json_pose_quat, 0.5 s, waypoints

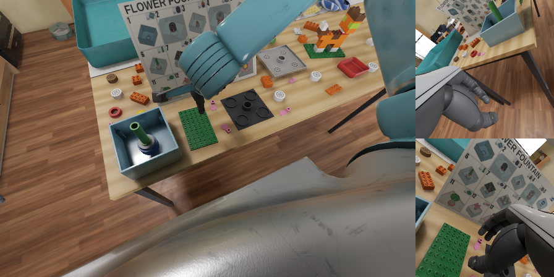R 427 -130 133, 0 0 -100, 94 -33 0, 41, tips 15 18 125, 24 74 126, 6 75 125. L 381 419 82, 0 0 -100, -64 77 0, 10, tips 15 -29 124, 15 -64 126, 7 -43 74. Base. Camera 147 -26 488, 42 -19 -89, -41 -91 0
{"right": {"position": [0.427, -0.130, 0.133], "rotation": [0.001, 0.817, 0.577, -0.001], "gripper": 0.041, "thumb": [0.015, 0.018, 0.125], "index": [0.024, 0.074, 0.126], "middle": [0.006, 0.075, 0.125]}, "left": {"position": [0.381, 0.419, 0.082], "rotation": [0.001, 0.341, -0.940, 0.002], "gripper": 0.010, "thumb": [0.015, -0.029, 0.124], "index": [0.015, -0.064, 0.126], "middle": [0.007, -0.043, 0.074]}, "base": [0.000, 0.000, 0.000]}

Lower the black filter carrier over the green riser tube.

{"right": {"position": [0.431, -0.253, 0.094], "rotation": [-0.001, 0.615, 0.789, 0.000], "gripper": 0.042, "index": [0.024, 0.075, 0.126]}, "left": {"index": [0.016, -0.065, 0.126]}}
